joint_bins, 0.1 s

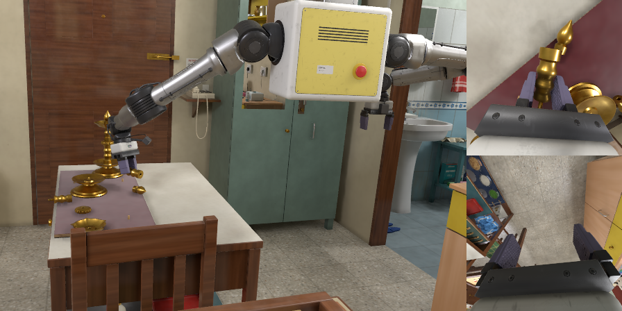R joints 3 90 -31 144 67 -74 57, 260 -366 289, 0 0 -100, 0 -100 0, 94. L joints 18 54 -26 62 69 -88 37, 393 570 83, -25 -19 -95, -73 68 5, 30. Torso joints 518. Base. Camera -1295 629 560, 94 -26 -23, -25 -97 6

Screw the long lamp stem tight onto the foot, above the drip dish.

128 128 128 128 128 128 128 255 125 133 126 140 115 127 153 0 128 128 128 128
